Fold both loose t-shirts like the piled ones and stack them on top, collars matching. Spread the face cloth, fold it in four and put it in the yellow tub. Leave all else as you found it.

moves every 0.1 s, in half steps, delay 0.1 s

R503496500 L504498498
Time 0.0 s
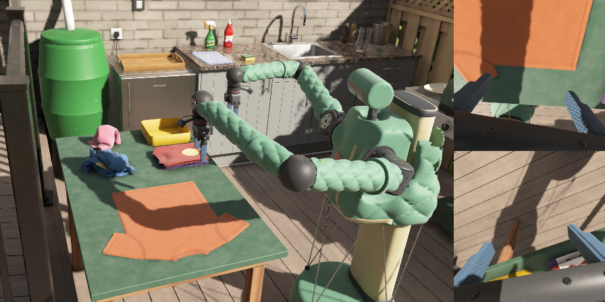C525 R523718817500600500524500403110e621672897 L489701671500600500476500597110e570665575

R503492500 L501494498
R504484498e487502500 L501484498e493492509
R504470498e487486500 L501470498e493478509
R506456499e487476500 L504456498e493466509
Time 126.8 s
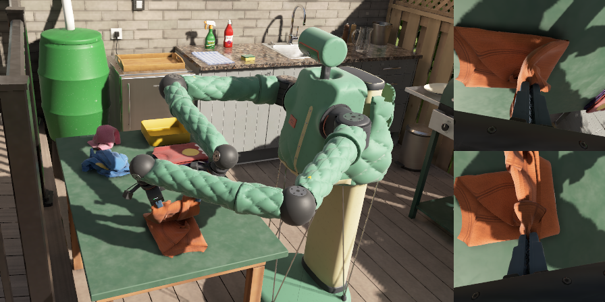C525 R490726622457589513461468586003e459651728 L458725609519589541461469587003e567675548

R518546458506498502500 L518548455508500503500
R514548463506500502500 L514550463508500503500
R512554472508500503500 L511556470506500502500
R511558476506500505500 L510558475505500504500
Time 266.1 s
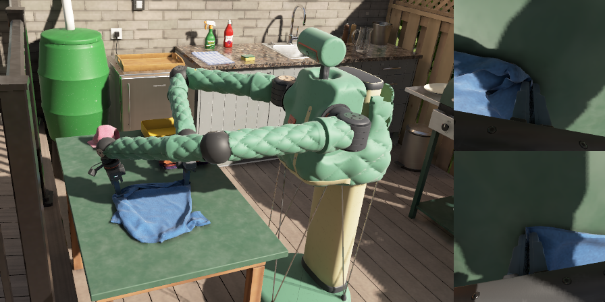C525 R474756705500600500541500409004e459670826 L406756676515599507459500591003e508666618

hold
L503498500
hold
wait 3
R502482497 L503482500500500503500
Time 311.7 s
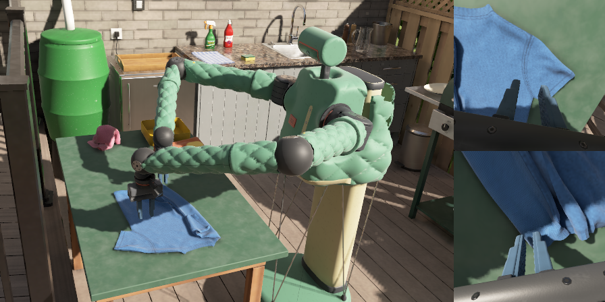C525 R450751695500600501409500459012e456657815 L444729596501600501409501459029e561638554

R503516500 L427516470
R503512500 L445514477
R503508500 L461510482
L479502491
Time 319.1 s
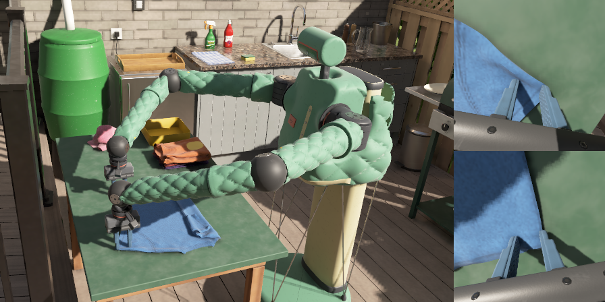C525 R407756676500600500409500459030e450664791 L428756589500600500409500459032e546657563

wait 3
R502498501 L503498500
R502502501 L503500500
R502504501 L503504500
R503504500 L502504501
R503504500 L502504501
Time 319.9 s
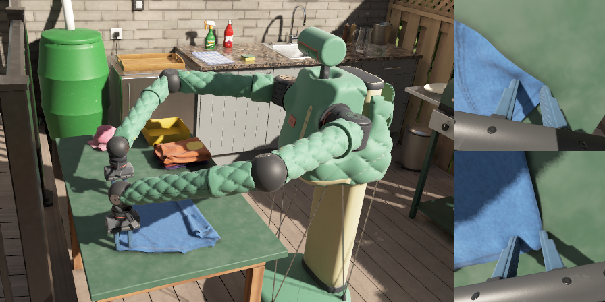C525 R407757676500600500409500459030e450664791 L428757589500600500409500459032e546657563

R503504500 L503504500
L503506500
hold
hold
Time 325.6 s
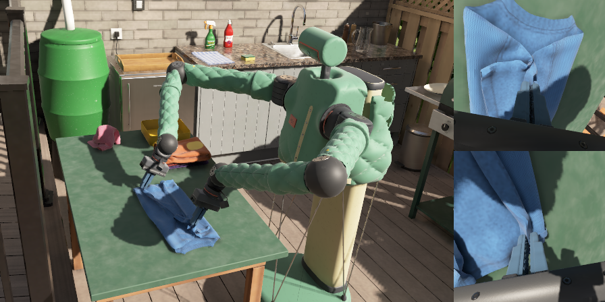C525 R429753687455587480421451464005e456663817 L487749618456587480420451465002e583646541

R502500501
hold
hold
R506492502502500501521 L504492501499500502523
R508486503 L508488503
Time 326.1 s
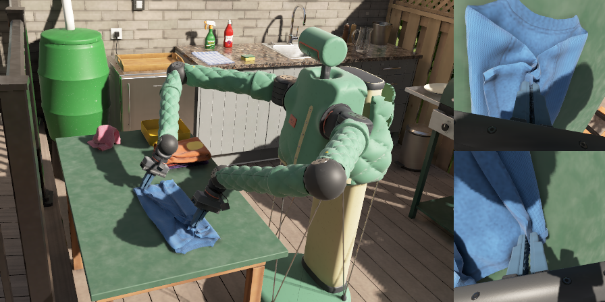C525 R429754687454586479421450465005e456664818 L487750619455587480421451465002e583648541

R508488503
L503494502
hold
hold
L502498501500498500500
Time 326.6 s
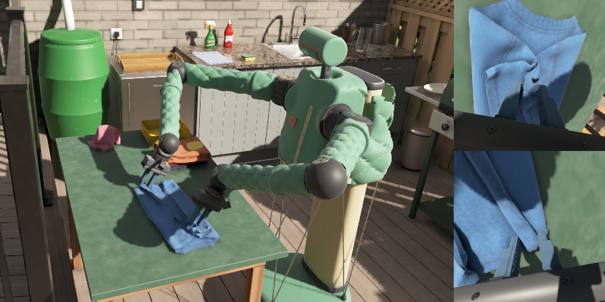C525 R430753688454586480421450464026e456663818 L488749619454587480421450465025e584648540

hold
hold
hold
R512496504500500497500 L512480504505496494500
R523496510501500496500 L518466509510492487497e500476503
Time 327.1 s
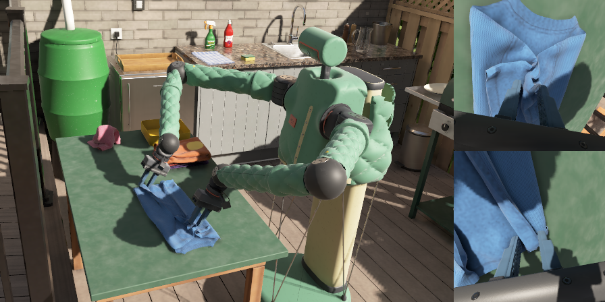C525 R430753688454586480421450464026e456663818 L488749619455587479421450464025e583648541

R534496514501500493500 L511458509515486481500e494468508
R539496515502502491500 L497464508516480477500
R536494516503504490500 L467470500515476474494
R530490514502506488500 L442478492511474476491
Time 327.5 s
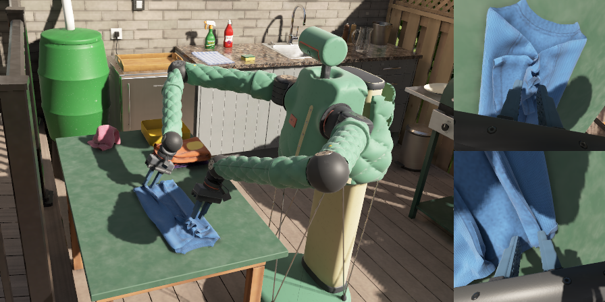C525 R436752690458589481419454464026e457663821 L489742621467593484420463453022e583642541

R528486512500512487500e500492503 L435488489509476479500
R524480511496520489503e500492497 L445500489507482485500
R523470510493528489500 L452512487506486489500
R521464509492532488504 L457522489505490494500
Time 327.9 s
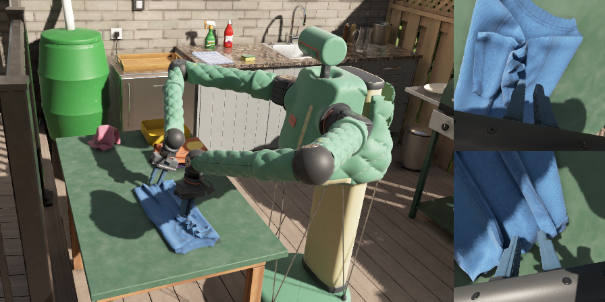C525 R441750693464592484413460472026e458661822 L477740618484598487425479438013e574640546

R521462506490534487500 L468526492505490494500e464520517
R518466506490534487500 L479526494504492495500
R519470508490536490500 L491524498
R519474508488536493500 L500522503
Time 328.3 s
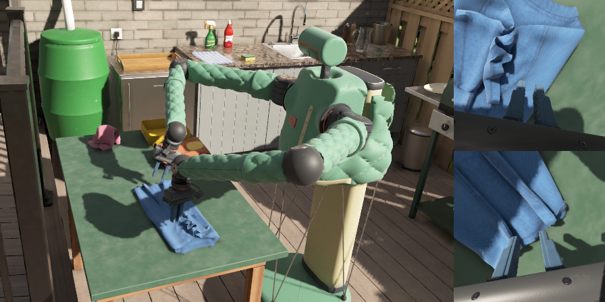C525 R445743694469594486405468496030e459660825 L470746617490599490428486432013e568643549

R521482509488534496500e502502504 L508518506
R518486509491530495500e500502503 L513516510
R515488507492524497500 L514510508
R512492504494516498500 L512508507
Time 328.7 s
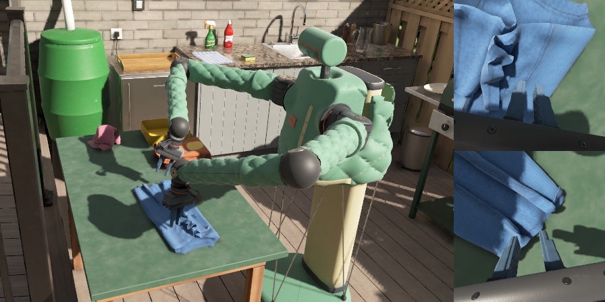C525 R448739696469594486406472521030e460660827 L471750618490599490429486431013e566646549

R508496503498508499500
R503496500 L506500502
hold
hold
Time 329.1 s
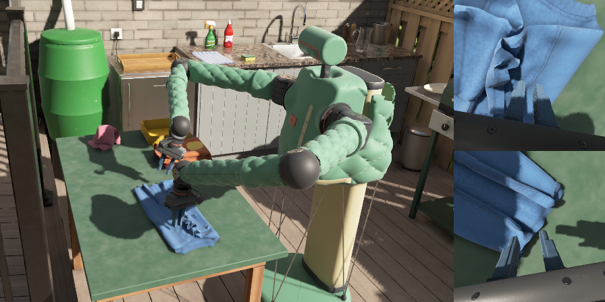C525 R449739697469594486408474529030e460661828 L472752619490599490429485432013e566646549

hold
hold
R503496500
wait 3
R506498499496508499500 L509496507
R510498500494518498500 L517496514502498501500
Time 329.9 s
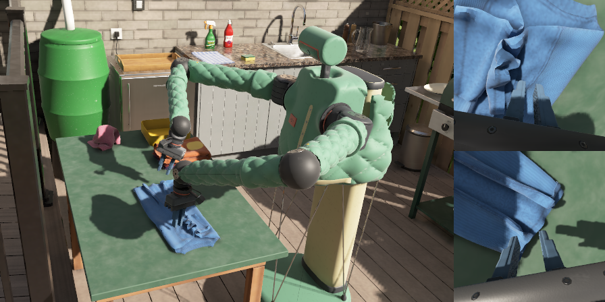C525 R450739697469594486408474529030e460661828 L472752619490599490429485432013e566646549

R513498503491526498500 L525496523
R515496504490532497500 L532496528
R513498506488534496500 L535496530501500498500
R513498506488534496500e498510499 L535496530
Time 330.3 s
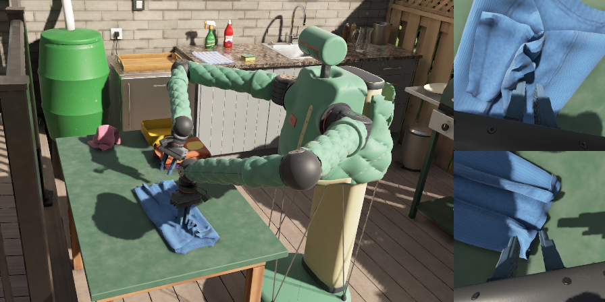C525 R452739698469594486415479548030e460663829 L477751624489599490429486431013e567646549

R515498504488534496500 L537496534e489504507
R515496504490532497500 L540496537e491500505
R516496505491532495500 L541494538e492500504
R515498504489530494500 L543496536e492504504
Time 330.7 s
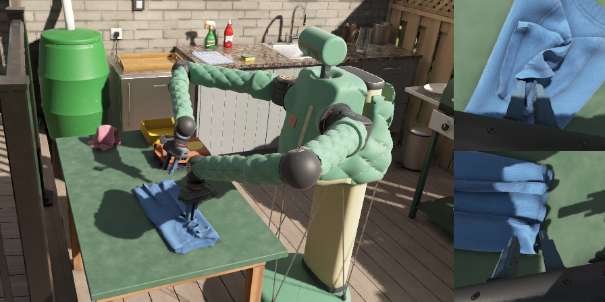C525 R454739699468594486428486568030e461664830 L485751631490599491429486431013e567646549

R512498504489530494500 L536496531e492504504
R512498504490530497500 L530494526500500500503e491502505
R512498504492524497500 L521488522501506498500
R510498503494518498503 L513478516502512497504
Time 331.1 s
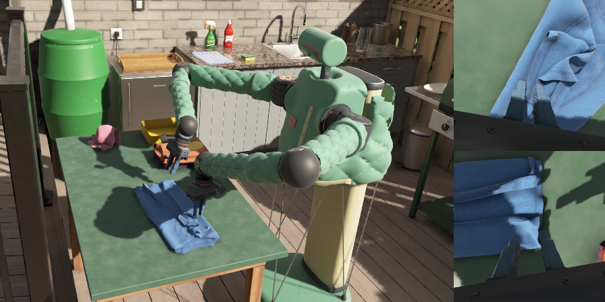C525 R457739700469594485444494583030e462667831 L491750637490599491429486431015e566645550

R510498503494516498500 L510466510502514497500
R510500503496514499500 L508454509501514496500
R509500502496512499500 L507448508501514496500
R507500501497512498500 L503448505502514494500e502478501
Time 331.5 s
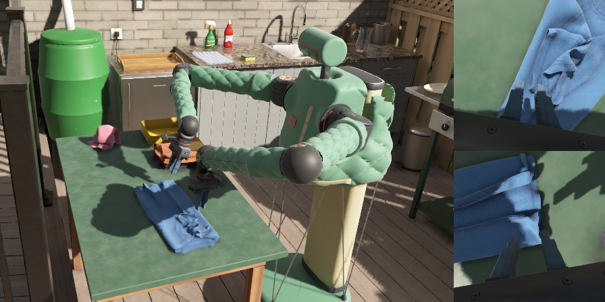C525 R458739700468594485453498588033e462669832 L493743640492599493422489438017e567642550

R504500501497510498500 L503456500502510497500e504480501
R503498500498506499500 L503466500501506498503
R504500501500504500500 L503482500
L503488500500502500500
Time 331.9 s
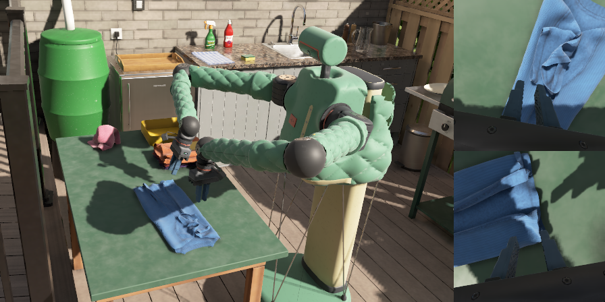C525 R459740701469594486459500591033e462669832 L493735640494600494418491443020e569637549

L503498500
hold
hold
hold
L486494502503508500500
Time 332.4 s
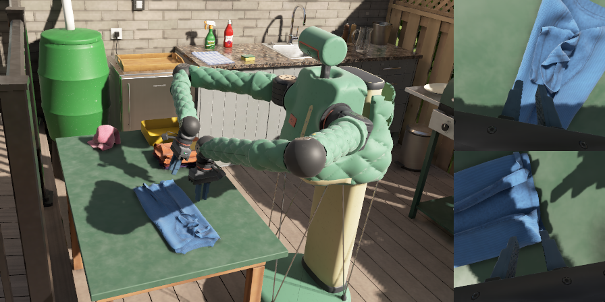C525 R459740701469594486460500591033e462669832 L493735640494600494418492444020e569637549

L466492504506518499500
L448492507507528498500
R501498498 L441492510507532498503
L436492513508534499500
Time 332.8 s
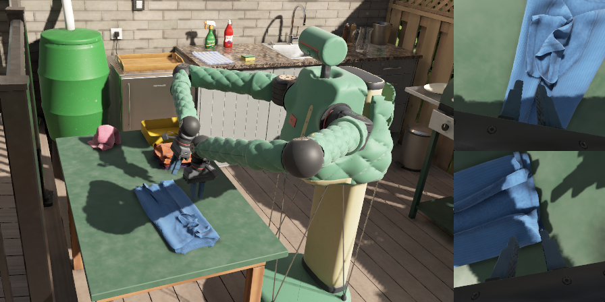C525 R459740701469594486460500591033e462669832 L486734641494600498412494453020e567638551

R504498498 L436492513508536499504e463516521
R504498498 L439494516508536499500
R504498498 L441492517508536499500
R501498498 L444494519510536497500
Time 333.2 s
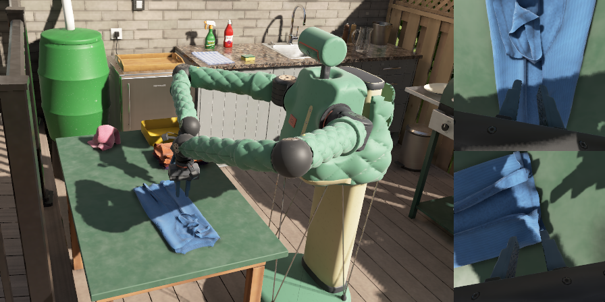C525 R459740700469594486459500591033e462670832 L473733644496600505403497477024e560640555

R502500497500498500500 L444496522510536497503
L446496523510536500500
R504500498 L447496525510536500500
R504500498 L453496524508536499500
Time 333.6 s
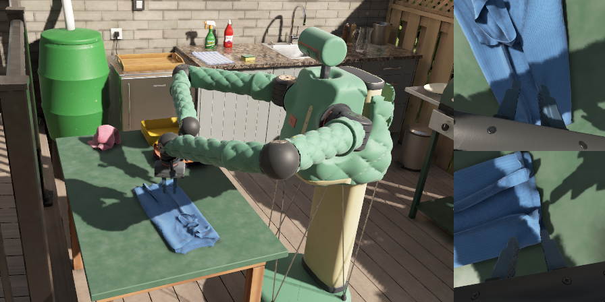C525 R459740700469594486459500591033e462670832 L461733648500599512400500502027e552645559

R504500498 L456496526508536499500e453528537
R504500498 L458498528508536499500e449530541
R504500498 L461498530508534499503e451528543
R504502498 L461500536508536496500
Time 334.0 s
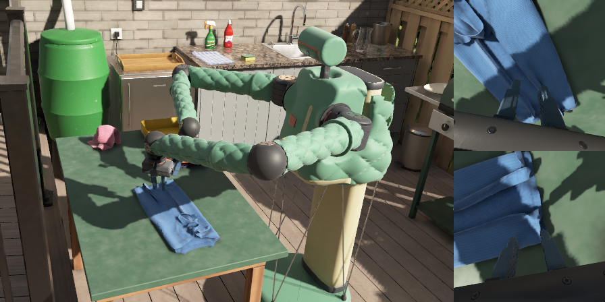C525 R459741700469594486459500591033e462670831 L450733653505598518404500528027e544650565

L459500539505536497500
R502500497 L458500546504536495500
R502502497 L459504552505536497500
R504502498 L459508555505536497500
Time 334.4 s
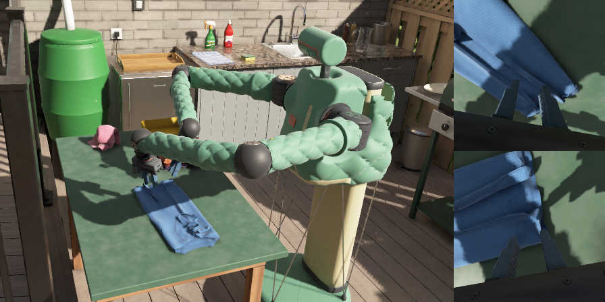C525 R459742700469594486459500591033e462670831 L441733661513597520414501551030e534654575

R504502498 L461510556505536497500
R504504498 L465512554504536495500
R502506497 L467516551505536497500
R502506497 L470520548505536497500
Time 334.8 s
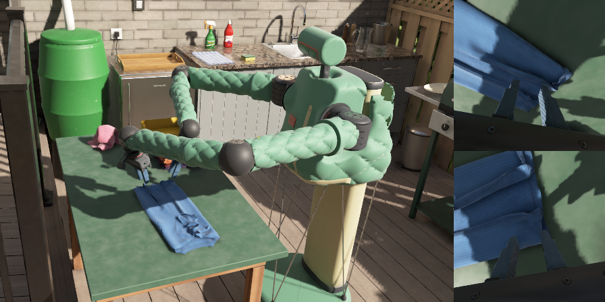C525 R459743700469594486459500591033e461671831 L433736672522596519430502572030e523660589

R502508497 L476522540504536498500
R504510498 L484522530504534498500e463530570
R504514498 L490528523504530498500e470532560
R504524498 L494542513501520498500e480536548
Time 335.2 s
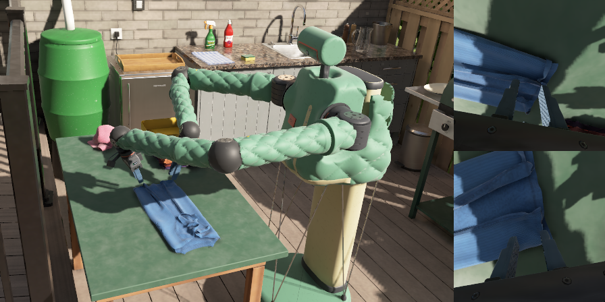C525 R459745699469594486459500591033e461672830 L427741681529594516451500587030e515665602

R501534498 L498554509e485544539
R503534500 L500552503e490540528
R503528500 L502542501
R503514500 L503520500
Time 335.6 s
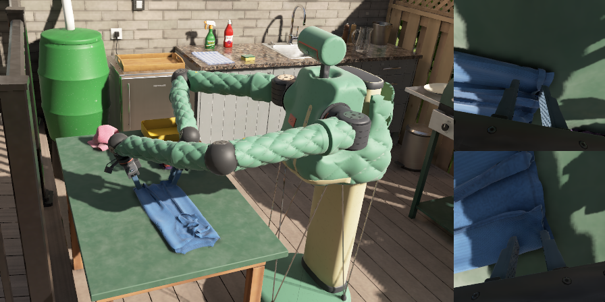C525 R459752699469594486459500591033e461676829 L426751684531594514459500591030e512671607

R503504500500500500497
R503496500500500500509
hold
L501498498
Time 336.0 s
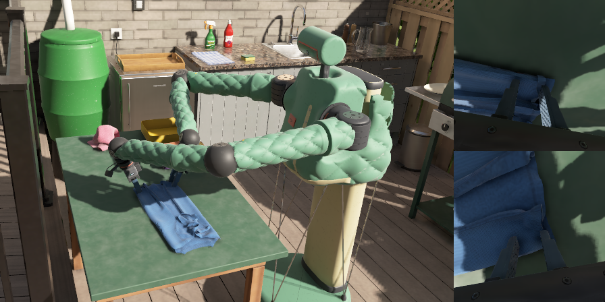C525 R459754699469594486459500591033e461677829 L426754684531594514459500591030e512672608

hold
hold
hold
hold
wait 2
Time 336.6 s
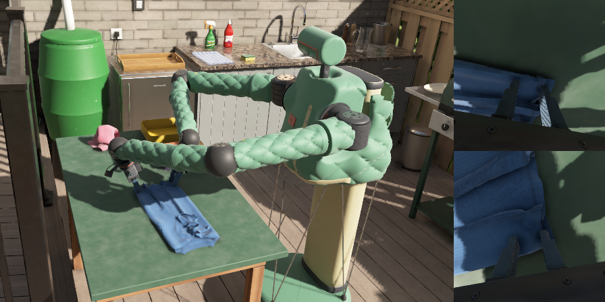C525 R459754699469594486459500591032e461677829 L426754684531594514459500591030e512672608

L504496498
hold
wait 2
R498496506496500499497 L499496504497500498500
R494496511491500498496 L497496510494500495500
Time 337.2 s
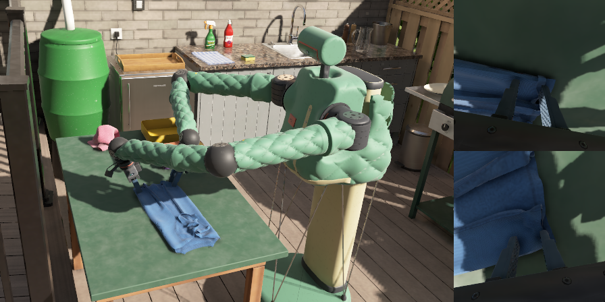C525 R459754699469594486459500591032e461677829 L426754683531594514459500591030e512672607

R497506510492500497509 L500504513492500497500
R500516503 L502514507
L501514498500500500500
R502504497
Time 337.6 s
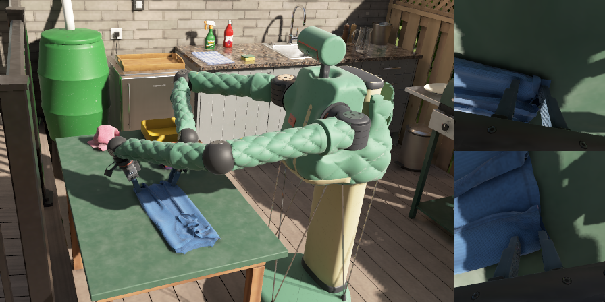C525 R458756701471594481459505591028e463678833 L425755685533594510459505591030e510673612

L502500497
hold
hold
hold
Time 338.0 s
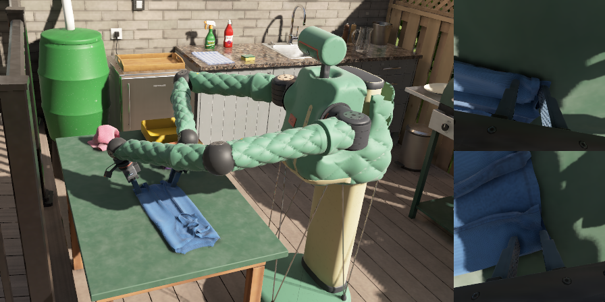C525 R458756701471594482459505591031e463678833 L425756685533594511459504591030e510673612

hold
R500504500500502500500 L503502500
R500506500500502500494 L504504501499500502495
R501506498 L505504497497500500500
R502506497498500499490 L507504495497500500490
R503506492 L506504492
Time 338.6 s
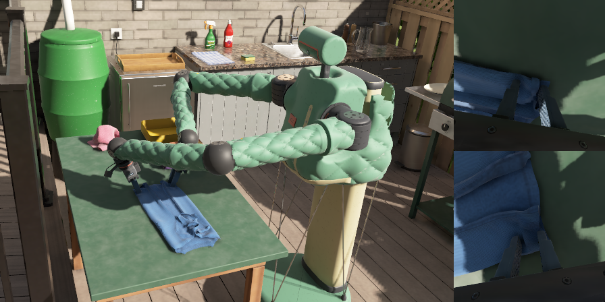C525 R458756701470594482459505591025e463678833 L425756685533594510459505591026e510673612

R505506491497500498492 L506504492497500498492
R506506489497500498500e497502495 L507502491
R505506491495500496496 L508502493496500499496
R506506489494500498500 L507504491494500498500
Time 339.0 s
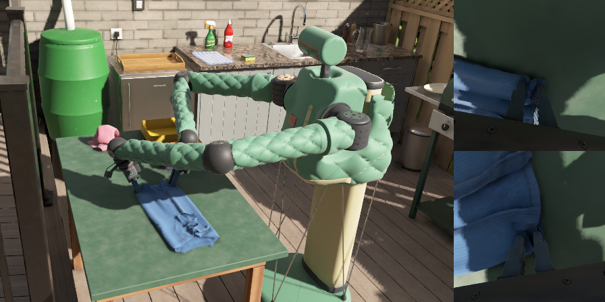C525 R458756700471594481459506591013e463678833 L425756684534594508459507591013e510673612

R506506492494500498495 L506504492494500498495
R504506495497500498495 L505502494496500499495
hold
R502504497498500499500
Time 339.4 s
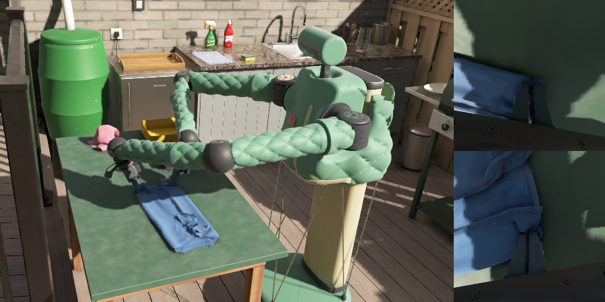C525 R459756699472593478459510591002e463679833 L426756683535594505459510591004e510672612

hold
L504504498500500500490
hold
hold
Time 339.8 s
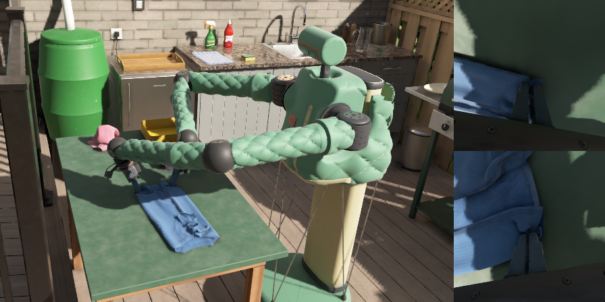C525 R459756699473593477459510591002e463679833 L426756683535594505459510591004e510672612

hold
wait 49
R504486495506500502500 L507484495508502503500
R506466492513500506500 L508464493513502506500
R508442486519500508500 L510440485518502509500
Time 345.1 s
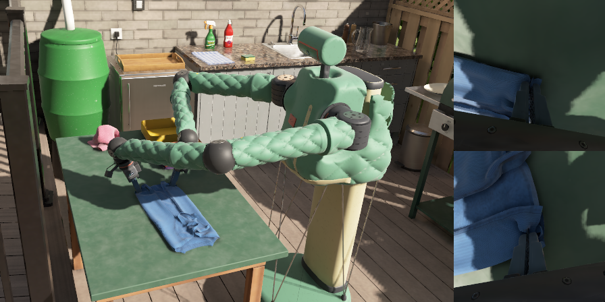C525 R459755698472594480459508591002e463678833 L426754682534594508459507591004e511672611

R512428482521500509500e472458442 L514426483520500511500
R517422475517500508500e473456440 L517420475517500508500
R519426469512500504500e477462446 L521424471512500504500
R521432463508500503500 L521428463509500502500
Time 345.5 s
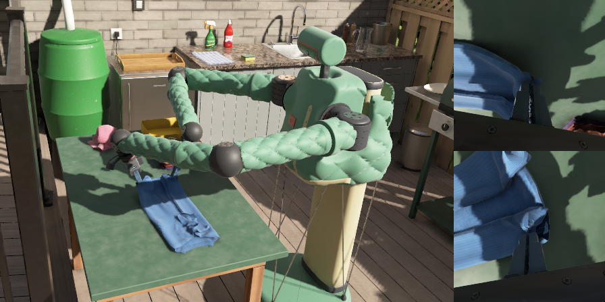C525 R461741694466594491459494591002e458670822 L429740678528594519460494591004e516667599

R521440461506500502500 L522438459507500501500e521480463
R524448457506500502500 L524448457507500501500
R524454457506500502500 L524452457506500502500
R524466463506500502500 L521464463505500504500
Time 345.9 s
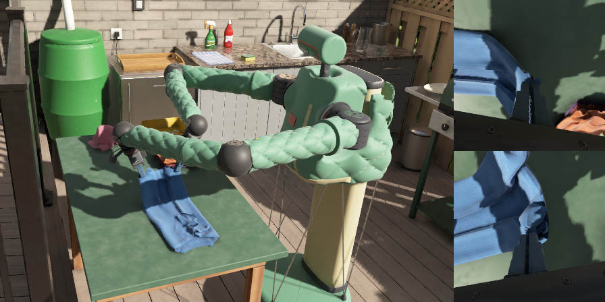C525 R465729686465594495459489591002e454663811 L433728670527593523460489591003e523661589

R517474472 L518474474
R511486486502500501500 L511486486
hold
hold
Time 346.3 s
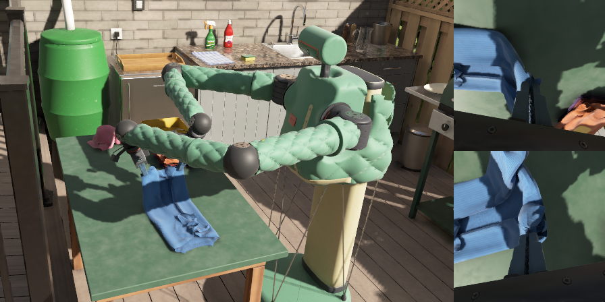C525 R468725682464593497460487591002e452660803 L436724666526593524460487591003e527659583

R501498498
L502498497503500500500
hold
hold
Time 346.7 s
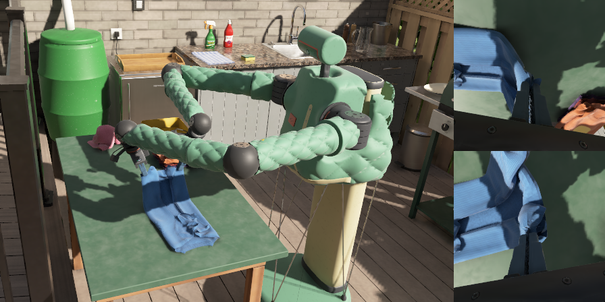C525 R468725681464593497459487590002e452660802 L436724665526593525460487591003e527659582

R502498497
hold
R504498498
hold
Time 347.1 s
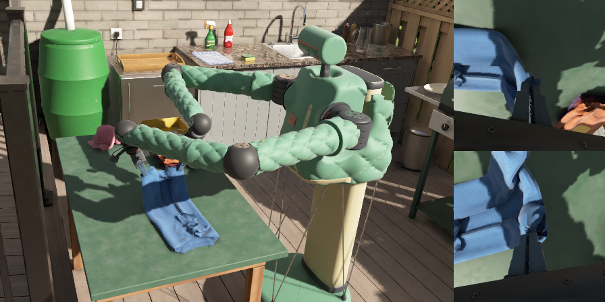C525 R468725681464593497459487591002e452661802 L436724665526593525460487591003e527659582

hold
hold
R510486487502500501500 L510486487502500501500
R517474472503500502500 L518476471503500502500
R528466456506500502500 L527466453505500504500
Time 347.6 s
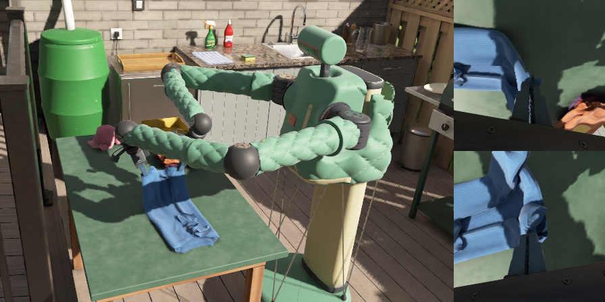C525 R469724680464593498459486590002e452660801 L436723664526593526460486591003e528659582

R532466446508500503500e488482424 L533466445506500502500
R536472442508500503500e491480414 L534470438506498502500e536496457
R534480440508500503500 L533480439506500502500
R536486439506500502500 L534484438506500502500
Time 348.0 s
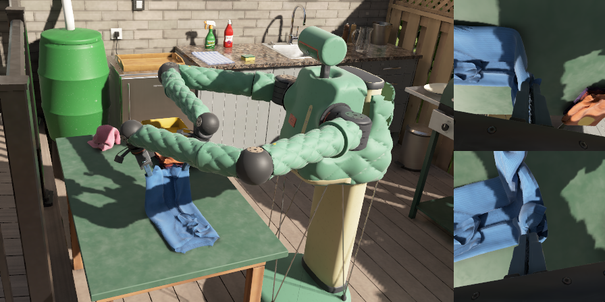C525 R475718669462592502460481590002e450656786 L443718652524593529460482590003e536657572

R534488438505500504500 L537490437506500502500
R537492437506500502500 L537492437508500503500
R537494437506500502500 L537494437508500503500
R537500435506500502500e509484408 L537498435506500502500e547514460
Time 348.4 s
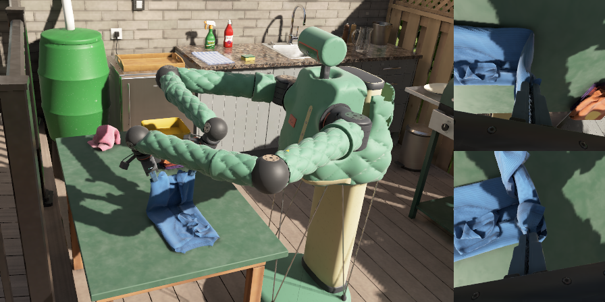C525 R482717656460592506460477589002e450654768 L450716640522592534460477589003e547658561

R536506439505500504500e516460406 L535506436506500502500e542514469
R534512440505500504500e518466410 L534512440506500502500
R534518440506500502500 L534520440506500502500
R533526445506500502500 L532526444506500502500
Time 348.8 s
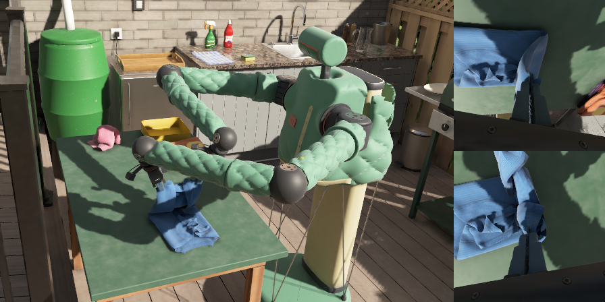C525 R490719643458590510461472588002e453647748 L457718626520590538461472588003e559660552

R531530445506498502500 L532530444506500502500
R528534448505498504500e523514419 L529534447506500502500
R528540451505500504500e530486417 L530540450508500503500
R526544457508500503500e530488424 L526546457506500505500
